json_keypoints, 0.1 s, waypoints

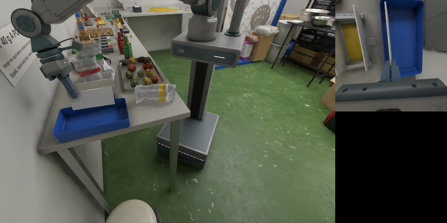R 669 -281 921, 6 27 -96, 70 68 24, 2. Base. Camera 938 211 1236, -68 -31 -66, -42 91 0
{"arm": {"points": [662.2, -314.1, 1036.1, 661.8, -288.6, 918.3, 677.0, -273.9, 923.5]}, "base": [0.0, 0.0, 0.000]}

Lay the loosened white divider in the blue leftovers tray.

{"arm": {"points": [661.9, -316.0, 1033.5, 662.1, -289.2, 916.1, 676.0, -275.7, 920.9]}, "base": [0.0, 0.0, 0.001]}
